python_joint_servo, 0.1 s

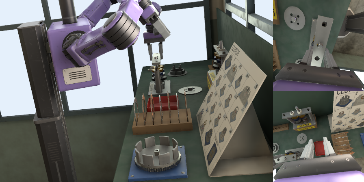R joints 120 63 99 135 46 130 37, 403 -214 1125, 52 -14 -85, -26 -97 0, 34. L joints 131 28 60 113 97 84 -59, 415 65 977, 0 0 -100, -97 25 0, 37. Torso joints 703. Base. Camera 84 -1526 1341, 13 94 -30, 98 -17 -13
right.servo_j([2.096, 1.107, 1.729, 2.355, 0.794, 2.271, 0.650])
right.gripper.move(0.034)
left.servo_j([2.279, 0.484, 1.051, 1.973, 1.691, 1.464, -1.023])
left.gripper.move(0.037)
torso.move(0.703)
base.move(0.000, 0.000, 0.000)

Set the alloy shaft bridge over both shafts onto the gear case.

left.servo_j([2.262, 0.480, 1.043, 1.981, 1.678, 1.440, -1.003])
left.gripper.move(0.000)
